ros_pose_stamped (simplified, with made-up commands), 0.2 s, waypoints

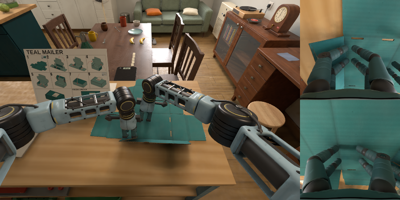R 558 31 19, 3 19 -98, -100 2 -2, 38, tips 19 -33 130, 19 21 128, -19 31 131, -19 -31 130. L 454 87 32, 0 -1 -100, 100 -1 0, 6, tips 19 11 131, 19 -11 131, -19 -9 131, -19 11 131. Base. Head 0 47. Camera 130 0 596, 68 0 -73, 0 -100 0
right_pose: {position: {x: 0.5576, y: 0.0309, z: 0.0195}, orientation: {x: -0.697, y: 0.710, z: 0.059, w: 0.076}}
right_gripper: {position: 0.0379}
right_thumb: {thumb_x: 0.0190, thumb_y: -0.0327, thumb_z: 0.1299}
right_index: {index_x: 0.0186, index_y: 0.0214, index_z: 0.1282}
right_middle: {middle_x: -0.0186, middle_y: 0.0305, middle_z: 0.1307}
right_ring: {ring_x: -0.0186, ring_y: -0.0305, ring_z: 0.1305}
left_pose: {position: {x: 0.4545, y: 0.0873, z: 0.0324}, orientation: {x: 0.710, y: 0.704, z: -0.003, w: 0.004}}
left_gripper: {position: 0.0060}
left_thumb: {thumb_x: 0.0186, thumb_y: 0.0109, thumb_z: 0.1310}
left_index: {index_x: 0.0186, index_y: -0.0113, index_z: 0.1309}
left_middle: {middle_x: -0.0186, middle_y: -0.0095, middle_z: 0.1311}
left_ring: {ring_x: -0.0186, ring_y: 0.0108, ring_z: 0.1310}
base: {forward: 0.0000, left: 0.0000, turn_left: 0.000}
head: {pan: 0.002, tilt: 0.819}

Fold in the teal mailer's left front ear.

right_pose: {position: {x: 0.5560, y: 0.0304, z: 0.0071}, orientation: {x: -0.696, y: 0.711, z: 0.070, w: 0.075}}
right_gripper: {position: 0.0449}
right_thumb: {thumb_x: 0.0189, thumb_y: -0.0309, thumb_z: 0.1306}
right_index: {index_x: 0.0186, index_y: 0.0306, index_z: 0.1312}
right_middle: {middle_x: -0.0186, middle_y: 0.0302, middle_z: 0.1307}
right_ring: {ring_x: -0.0186, ring_y: -0.0301, ring_z: 0.1305}
left_pose: {position: {x: 0.4644, y: 0.1118, z: 0.0529}, orientation: {x: 0.709, y: 0.704, z: -0.019, w: 0.019}}
left_gripper: {position: 0.0062}
left_thumb: {thumb_x: 0.0186, thumb_y: 0.0117, thumb_z: 0.1310}
left_index: {index_x: 0.0186, index_y: -0.0112, index_z: 0.1309}
left_middle: {middle_x: -0.0186, middle_y: -0.0107, middle_z: 0.1312}
base: {forward: 0.0000, left: 0.0001, turn_left: 0.000}
